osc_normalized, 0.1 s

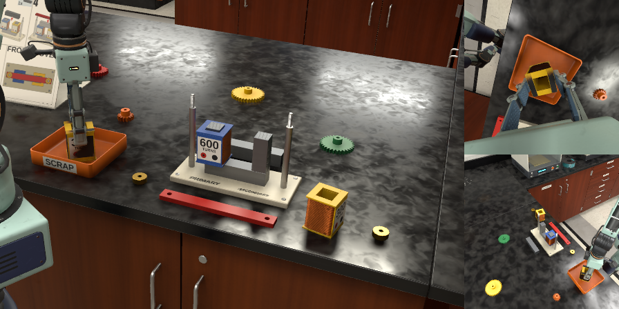R 360 295 69, 1 0 -100, 40 92 0, 57. Base. Camera -178 -747 649, 60 64 -48, 74 -67 5

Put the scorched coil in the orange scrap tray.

[-0.001, 0.000, -0.005, -0.006, -0.004, -0.001, -0.08, 0.000, 0.000, 0.000]
